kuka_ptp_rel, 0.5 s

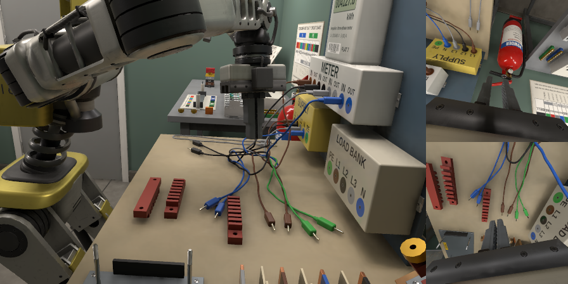R joints 114 42 -99 109 101 -101 137, 414 -196 162, 7 -21 -98, 95 31 0, 3. L joints 137 72 -111 112 89 -75 35, 483 326 266, 64 -5 -77, 8 100 0, 21. Torso joints 355. Base. Camera 306 -764 334, 5 95 -32, 100 -4 4

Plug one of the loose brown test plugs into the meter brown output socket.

R: PTP_REL {A1 -0.97, A2 -1.05, A3 -1.80, A4 -0.43, A5 -2.39, A6 -0.22, A7 3.01}
R: GRIP(6.7)
L: PTP_REL {A1 -0.04, A2 -0.04, A3 -0.01, A4 -0.06, A5 0.00, A6 0.03, A7 -0.02}
